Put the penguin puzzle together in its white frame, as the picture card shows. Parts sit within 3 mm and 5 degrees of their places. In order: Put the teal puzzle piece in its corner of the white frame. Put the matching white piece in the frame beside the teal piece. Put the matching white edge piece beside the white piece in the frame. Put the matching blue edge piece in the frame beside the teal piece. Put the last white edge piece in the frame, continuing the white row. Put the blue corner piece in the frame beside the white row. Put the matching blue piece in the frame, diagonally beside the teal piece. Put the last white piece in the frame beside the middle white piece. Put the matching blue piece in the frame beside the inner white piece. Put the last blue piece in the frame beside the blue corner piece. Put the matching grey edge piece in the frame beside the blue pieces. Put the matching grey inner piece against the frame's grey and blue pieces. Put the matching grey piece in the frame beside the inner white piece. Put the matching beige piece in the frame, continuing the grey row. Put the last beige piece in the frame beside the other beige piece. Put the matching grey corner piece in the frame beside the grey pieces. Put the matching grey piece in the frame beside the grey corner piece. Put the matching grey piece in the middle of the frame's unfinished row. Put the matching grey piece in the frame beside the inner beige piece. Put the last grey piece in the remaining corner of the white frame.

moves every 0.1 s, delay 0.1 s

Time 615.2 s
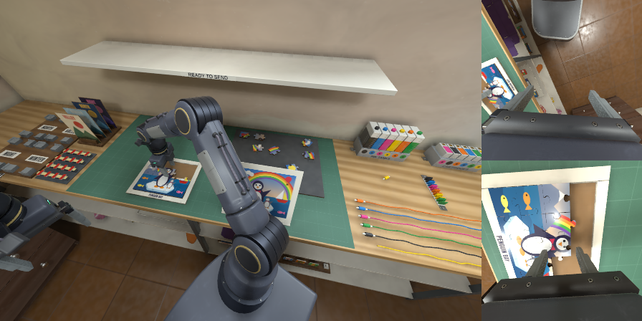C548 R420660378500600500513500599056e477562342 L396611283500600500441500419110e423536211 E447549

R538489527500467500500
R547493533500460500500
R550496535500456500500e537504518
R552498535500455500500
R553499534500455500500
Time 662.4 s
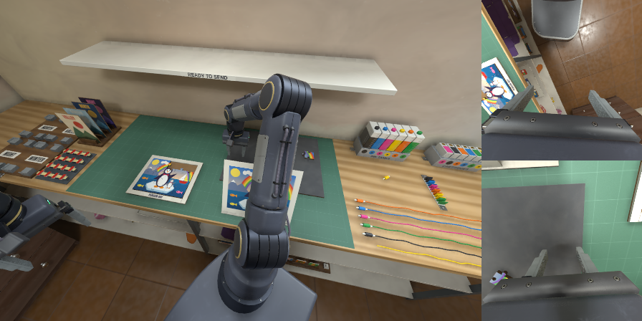C548 R498655398500600500402500520056e526550341 L396610283500600500441500419110e423536211 E447549

R566499504500534499500
R568499504500535500500
R568499504500534500500e517504500
R569499504500534500500
R567499504500534500500
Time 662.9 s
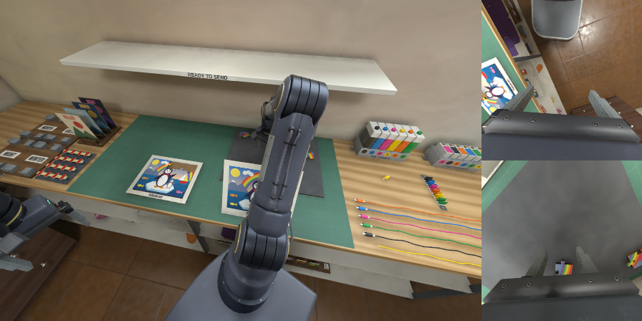C548 R534655401500600500433500574056e534550338 L396611283500600500441500419110e423536211 E447549

R567499504500535499500
R568499504500535499500
R564499504500533500500
R560499503501530500500
R549499502501525499500
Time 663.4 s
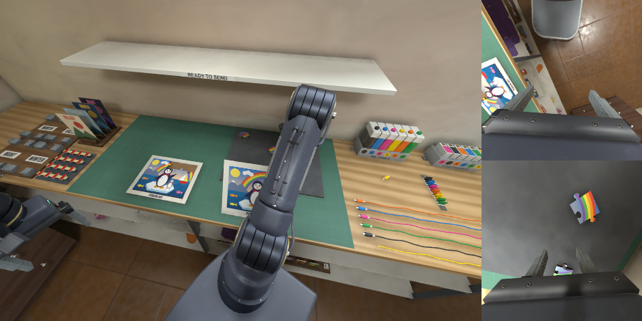C548 R568655404500600499489501599056e542557343 L395611283500600500441500419110e422536211 E447549

R538499501500520499500
R525499501500513500500
R514499500501507500500
R507499499
R502499499500501500500
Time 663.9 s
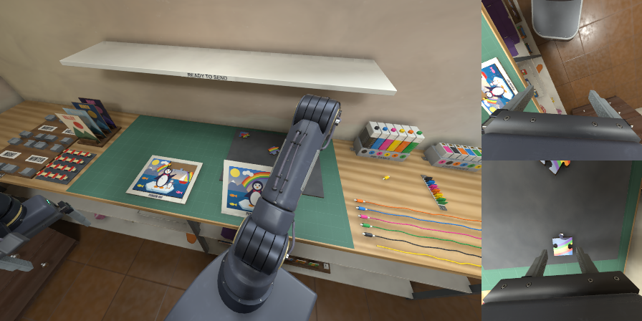C548 R586656406500600500521500598056e547564346 L395611283500600500441500419110e422536211 E447549

hold
hold
R500499499
R500501499
R499507500
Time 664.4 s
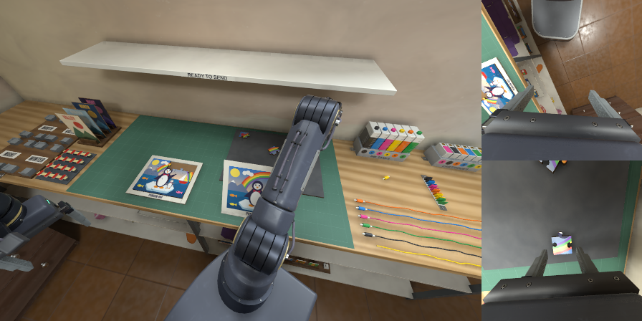C548 R587656406500600500522500598056e547565346 L395611283500600500441500419110e422536211 E447549

R499512500
R499515500
R500515499
R500513499
R500508499
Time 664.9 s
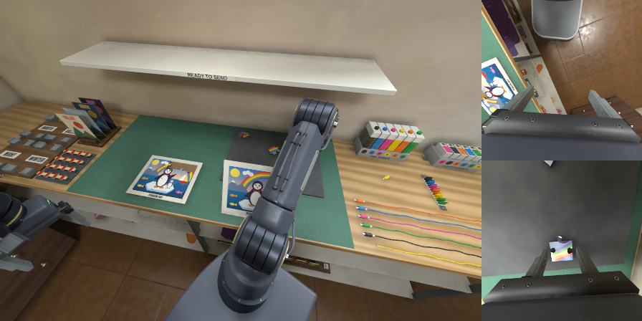C548 R586663406500600499521501598056e548568348 L395611283500600500441500419110e422536211 E447549

R500504499
R500501499
R500500499
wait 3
R500499499500500500460
R501499499500500500460
R501499499500500500460
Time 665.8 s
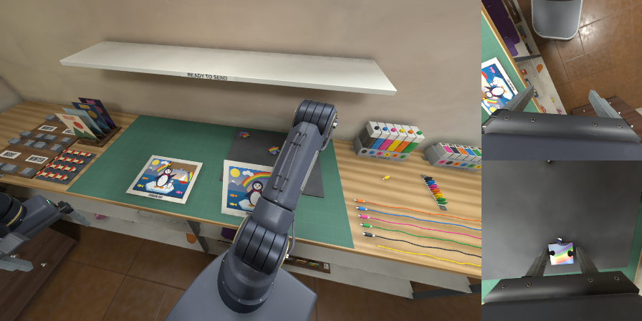C548 R586665407500600500521501598056e548569349 L395611283500600500441500419110e422536211 E447549

R500499498
R500499498501500500460
R500499498501500500490
R500498499500500500490
R499493499500500500490
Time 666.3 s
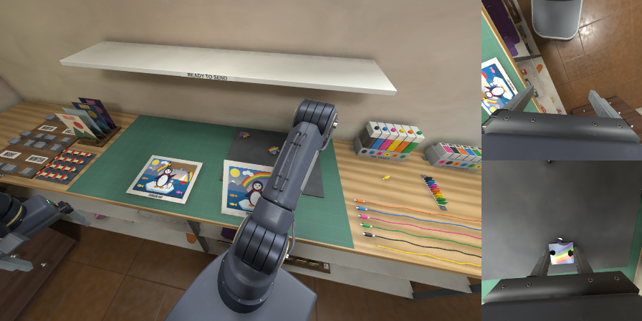C548 R586665406500600500521500598045e548569349 L395611283500600500441500419110e422536211 E447549

R497486499
R488481498500497500500
R477480496500493500500e491482490
R461484495500489500500e486477487
R447488494500486500500
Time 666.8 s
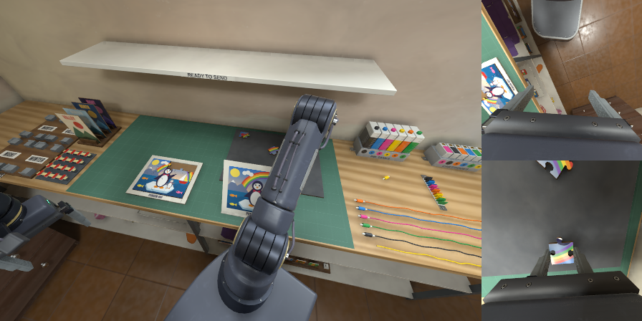C548 R581658406500600500517500599045e546563346 L395611283500600500441500419110e422536211 E447549

R437492493500483500500
R433495492500481500500
R430497492500481500500
R430499492500481500500
R432499492499481501500
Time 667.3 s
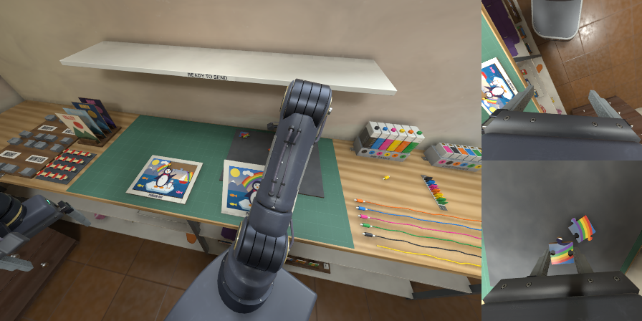C548 R549655403501600500486500599045e535551339 L395611283500600500441500419110e423536211 E447549

R431499492499481501500
R432499493500482500500
R431499492500481500500
R431499492500481501500e486501504
R433499492500481501500e485504507
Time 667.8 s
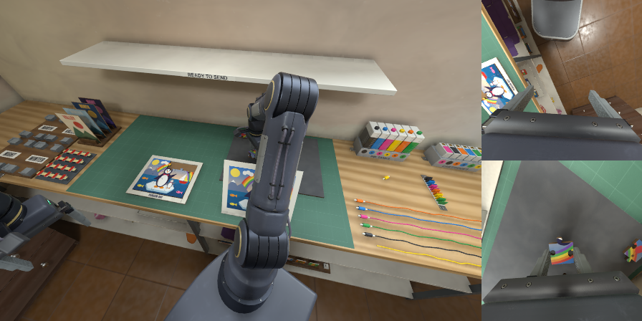C548 R513655399501600500454501589045e526548338 L396611283500600500441500419110e423536211 E447549

R432499492500481500500e481506510
R432499493500482500500
R430499492500481501500
R431499492501481501500
R432499492501481500500
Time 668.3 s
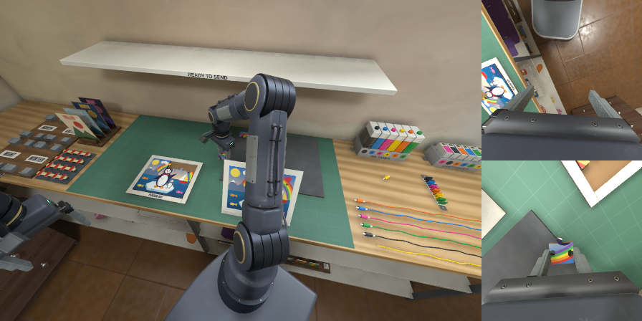C548 R477655394500600499426500568045e516551343 L396610283500600500441500419110e423536211 E447549

R431499492500481500500
R432500493500481500500
R433502493500482501500
R438505493500483501500e463525511
R445507493501485501500e465526510
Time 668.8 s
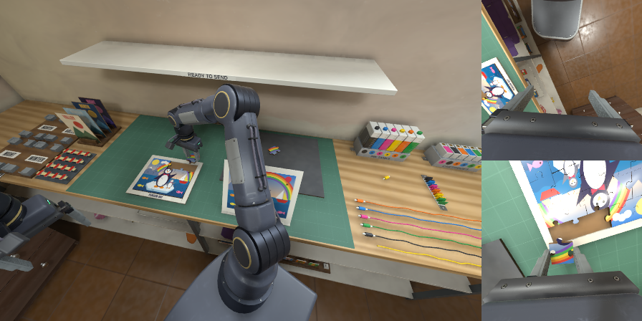C548 R441655391500600500408500539045e497560349 L396610283500600500441500419110e423536211 E447549

R456509495501488500500
R467509496500491500500
R480507497500494500500
R491503498500497501500
R497500499
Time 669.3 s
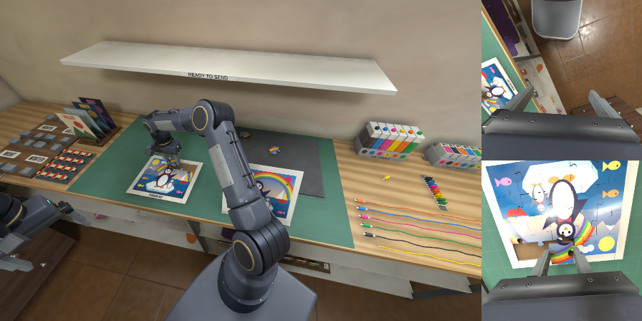C548 R420660388501600500402501519045e483571351 L396611283500600500441500419110e423536211 E447549

hold
hold
hold
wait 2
R501499499501500500500
hold
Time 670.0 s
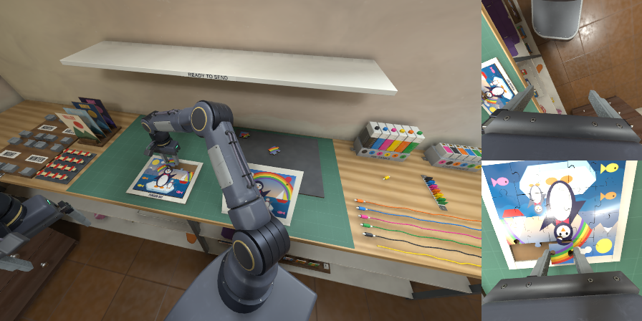C548 R419660388500600500402500518045e482571352 L396611283500600500441500419110e423536211 E447549

R500499499
R500500500
R501502501500499500500
R501505501
R501509500
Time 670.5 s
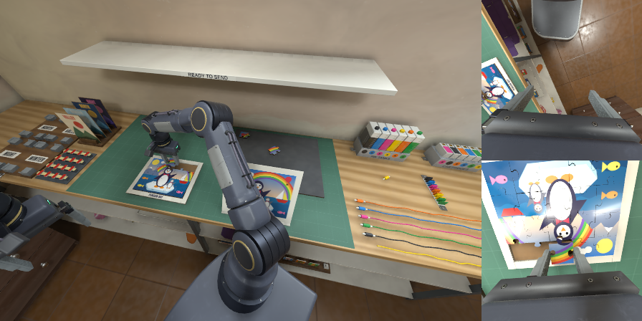C548 R419661389500600500402500518045e482571352 L396611283500600500441500419110e423536211 E447549

R501509499
R501505499
R500501499500501500500
R500499499
hold
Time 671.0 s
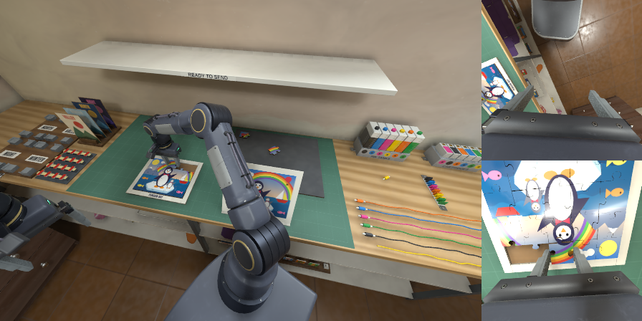C548 R419664389500600500402500518045e481573352 L396611283500600500441500419110e423536211 E447549

hold
R500499499500500500511
hold
hold
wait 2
R501499499
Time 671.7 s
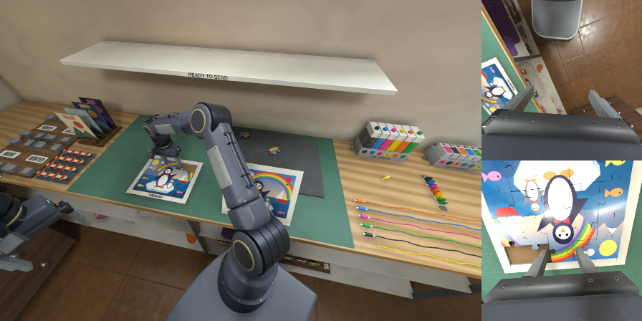C548 R419664389500600500402500518056e481573352 L396611283500600500441500419110e423536211 E447549

R501496499
R502491499
R506486500
R515483502500502500500
R527483504500505500500
R541486507500507500500
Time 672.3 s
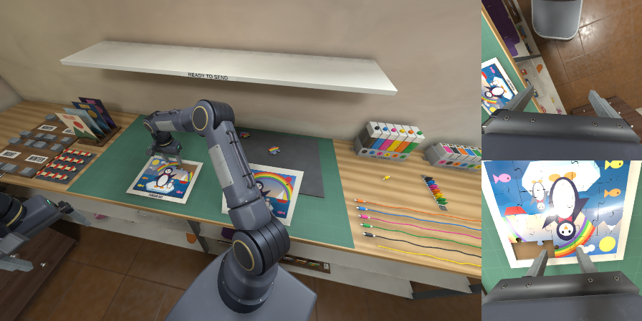C548 R422659389500600500402500519056e484570351 L396611283500600500441500419110e423536211 E447549

R552491509500509500500
R559494511500510500500
R561497510500510500500
R563498511500511500500
R563499511500511500500e535489495
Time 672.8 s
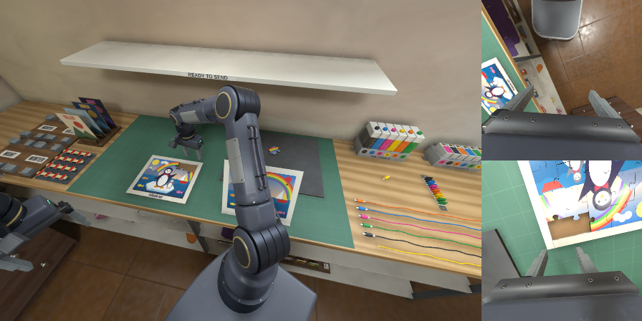C548 R448655394500600500406500535056e501559349 L396611283500600500441500419110e423536211 E447549

R562499511500511499500
R563499511500511499500
R561499510500510500500
R563499511500510500500
R563499511500511500500
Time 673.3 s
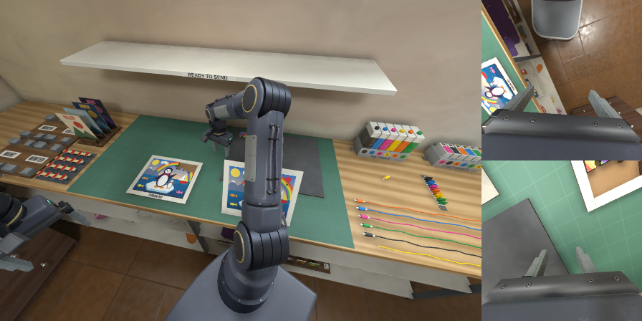C548 R481655401500600500415500552056e517554346 L396611283500600500441500419110e423536211 E447549

R561499510500511500500
R562499511500511500500
R563499511500510500500
R563499511500510499500
R559499510500510499500e519507502
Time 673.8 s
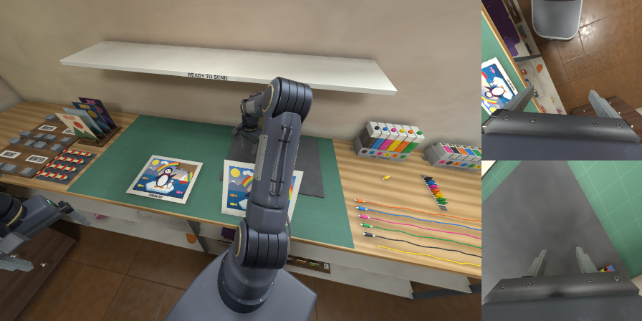C548 R513655408499600500427500568056e528554344 L396611283500600500441500419110e423536211 E447549

R554499509500510500500
R546499507501508500500
R536499505500506500500
R525498503500504500500
R514499502
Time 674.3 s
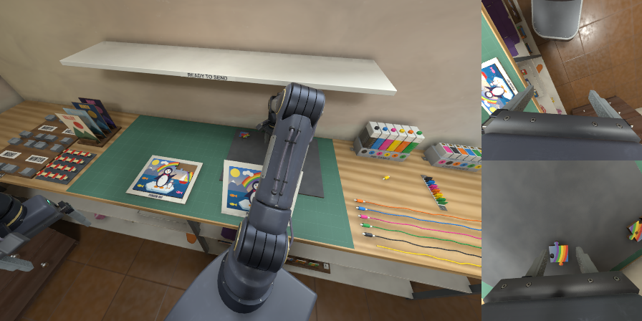C548 R539655413500600500438500579056e536557345 L395611283500600500441500419110e423536211 E447549

R507499500500501499500
R502499499500501499500
hold
R500499499
hold
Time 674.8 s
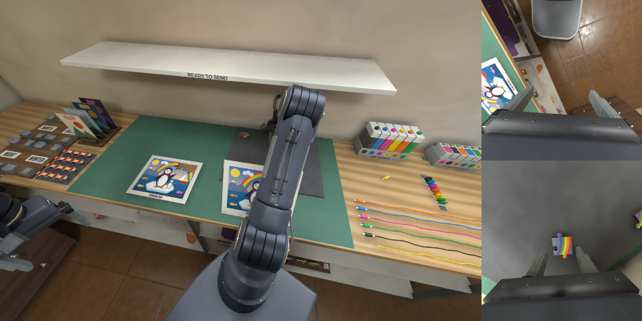C548 R543655414500600500440500580056e537558346 L395611283500600500441500419110e423536211 E447549

R500501499
R501506500
R502512500
R502515501
R501515500501501500500
R500513499
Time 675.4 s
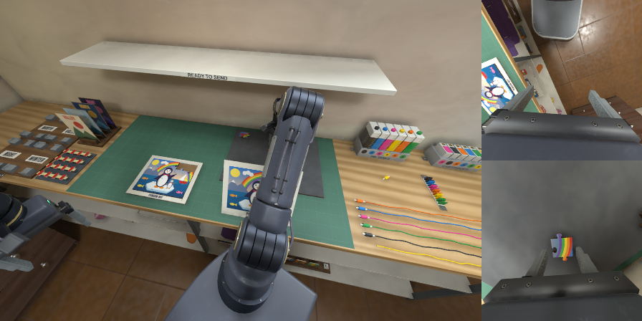C548 R544660414500600500440501580056e537561348 L395611283500600500441500419110e423536211 E447549

R500508499
R500505499
hold
hold
hold
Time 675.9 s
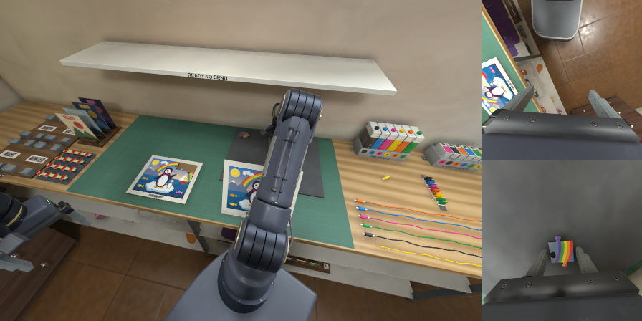C548 R544665415500600500441500581056e537563349 L395611283500600500441500419110e423536211 E447549

hold
R500499499500500500460
R500499499500500500460
R500499499500500500460
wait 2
R500499499500500500490
R500498499500500500490
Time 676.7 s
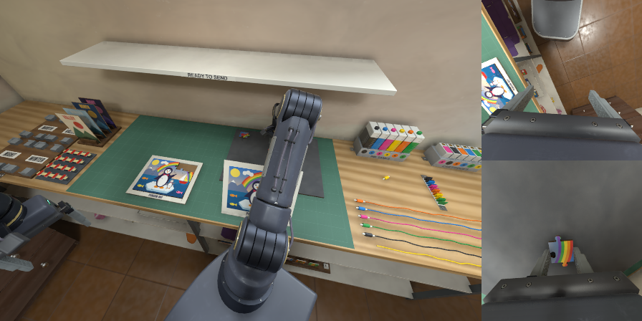C548 R544665415500600500441500581045e537563349 L395611283500600500441500419110e423536211 E447549

R500493498500500500490
R498487498
R490482496500502500500
R480481494500504500500
R466483491500507500500
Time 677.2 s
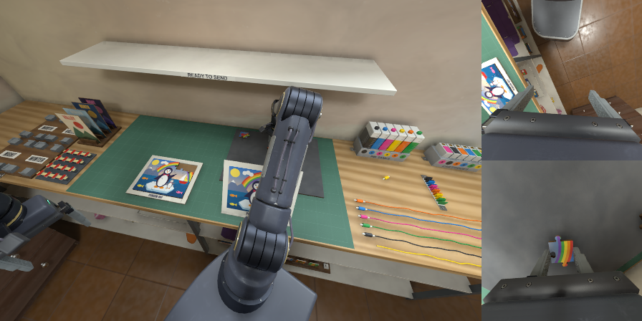C548 R541660414500600500442500582045e536560348 L395611283500600500441500419110e422536211 E447549

R454487488500510501500
R445492486500512500500
R439495484500512500500
R438497484500512500500e482493496
R438498484500513501500
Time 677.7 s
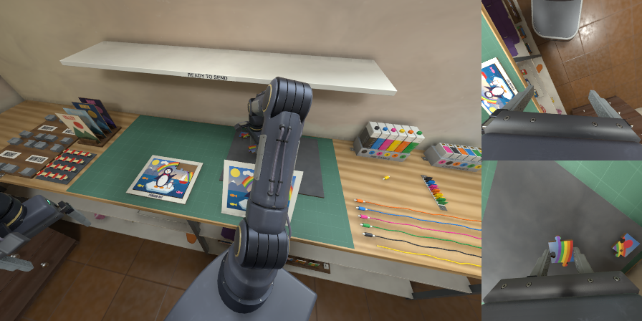C548 R515655407501600500459500591045e527553343 L396611283500600500441500419110e423536211 E447549

R437499483500514501500
R438499484500513500500
R437499484500513500500
R437499484500513500500
R439499484500513500500
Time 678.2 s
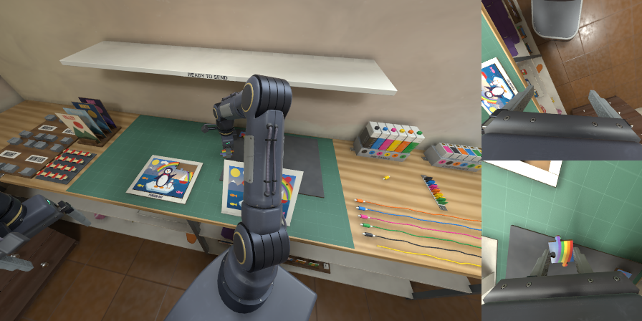C548 R482655399500600500482500598045e515551343 L396611283500600500441500419110e423536211 E447549

R439499484500513501500
R438500484500513501500
R437502484500513500500e466511504
R443505485501512500500
R449507487501511501500
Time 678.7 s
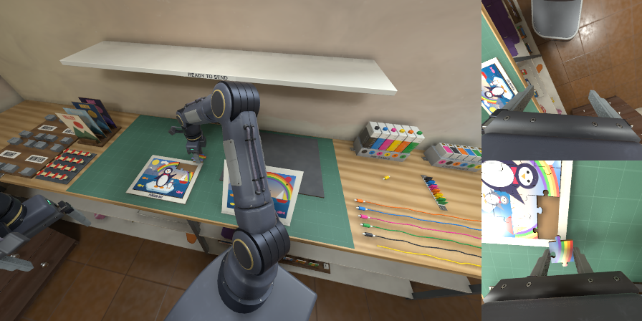C548 R449656391501600499505501600045e498554344 L396611283500600500441500419110e423536211 E447549

R458508489500509501500
R469508492500507500500
R481507495500505500500
R491504497
R497501498
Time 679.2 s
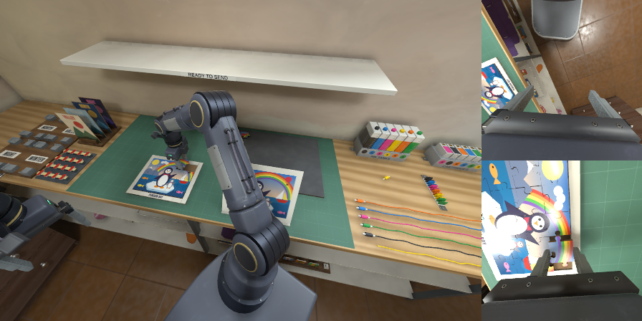C548 R432660386500600500518500598045e485560344 L396611283500600500441500419110e423536211 E447549

hold
R500499499
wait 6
R501501500
R501504500
R501508500
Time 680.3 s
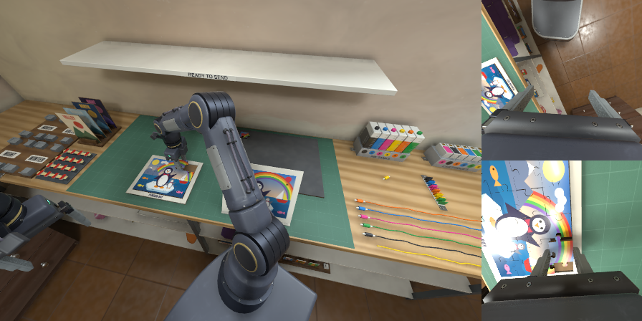C548 R432661386500600500518500598045e484561345 L396611283500600500441500419110e423536211 E447549

R500510499
R500507499
hold
hold
R500499499500501500511
hold
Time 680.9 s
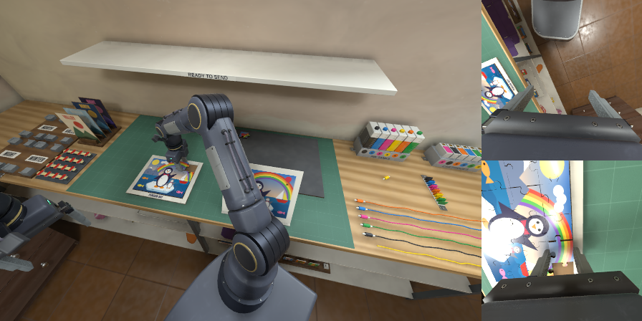C548 R432664386500600500518500598045e483563345 L396611283500600500441500419110e423536211 E447549

hold
hold
hold
hold
R501498499
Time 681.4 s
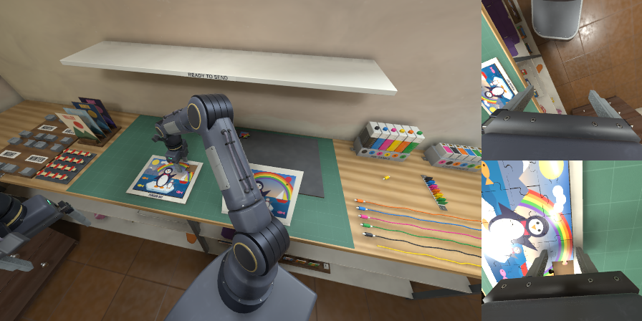C548 R431664386500600500519500598056e483563345 L396611283500600500441500419110e423536211 E447549

R501493499
R503487501
R510484506
R519483513
R531485523
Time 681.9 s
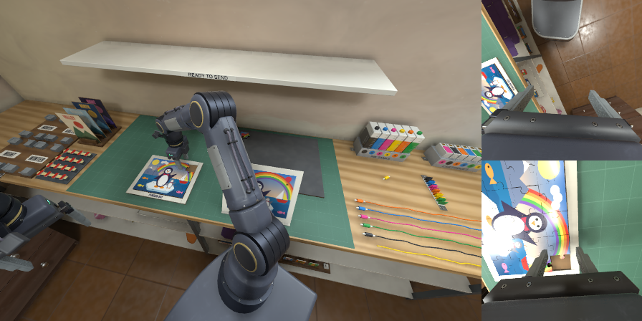C548 R434659388500600500519500598056e485561345 L396611283500600500441500419110e423536211 E447549

R541489531500501500500
R549493537e526503512
R552496538500501500500e526506513
R555498541501501500500e524509514
R554499540e521512514
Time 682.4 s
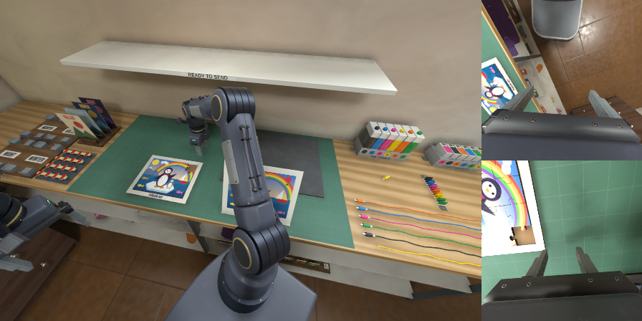C548 R457655406500600500520500598056e496560349 L396611283500600500441500419110e423536211 E447549

R554499540500501500500
R553499539500502500500
R554499540
R552500539
R549499536
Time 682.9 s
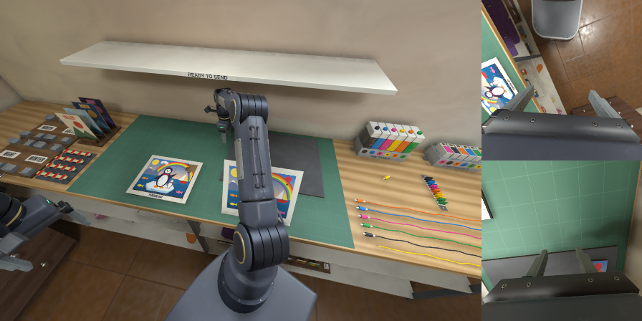C548 R484655428500600500522500597056e507569357 L396610283500600500441500419110e423536211 E447549

R544499532501501500500
R534499525
R526499519
R515499511
R508499505500501499500
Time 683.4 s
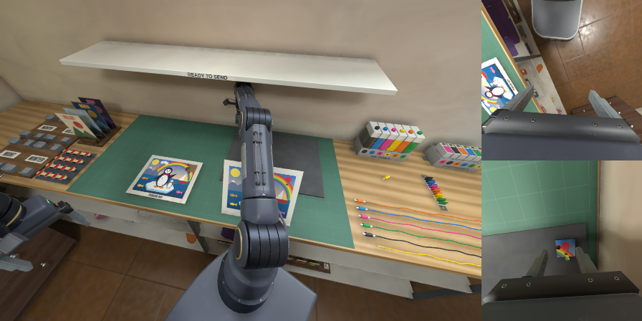C548 R503655443500600500523500597056e512584365 L396610283500600500441500419110e423536211 E447549

R503498501
hold
hold
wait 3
R500499498
R499499498
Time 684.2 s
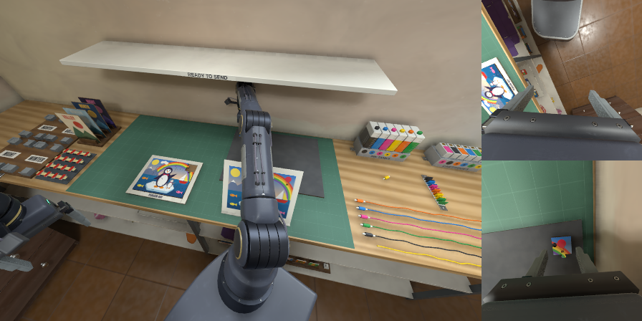C548 R504655444500600500524500597056e512587366 L396610283500600500441500419110e423536211 E447549

hold
hold
hold
R500504499
R499510499
R499514499
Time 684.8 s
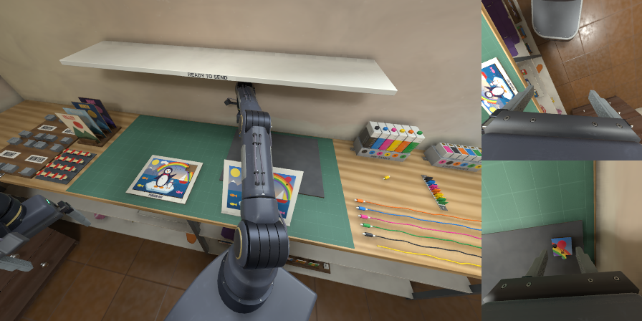C548 R504657444500600500524500597056e512588366 L396610283500600500441500419110e423536211 E447549

R499515499
R499513499
R500510499
R500506499
R501503499
